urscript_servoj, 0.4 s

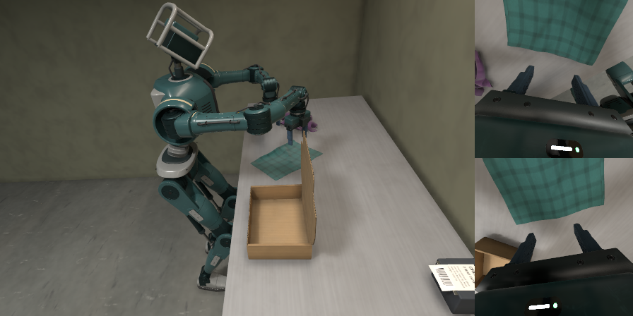R joints 96 16 -98 80 97 -84 -67, 502 -34 154, 0 0 -100, 76 65 0, 75. L joints 80 34 -78 114 84 -99 30, 390 98 152, 0 1 -100, -76 -65 -1, 75. Torso joints 385. Base. Camera 405 -1156 828, -13 82 -56, 99 8 -11
servoj([1.6768, 0.2749, -1.7172, 1.4038, 1.6889, -1.4707, -1.1646]) # right
rq_move(81) # right
servoj([1.3884, 0.5850, -1.3656, 1.9944, 1.4680, -1.7345, 0.5264]) # left
rq_move(81) # left
set_torso([0.385])
set_base([0.000, 0.000, 0.0000])

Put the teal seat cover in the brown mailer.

servoj([1.5493, 0.2301, -1.7962, 1.3680, 1.5955, -1.3400, -1.1940]) # right
servoj([1.2549, 0.5187, -1.4679, 1.8979, 1.2778, -1.6071, 0.5522]) # left
set_torso([0.384])
set_base([0.000, 0.000, -0.0001])
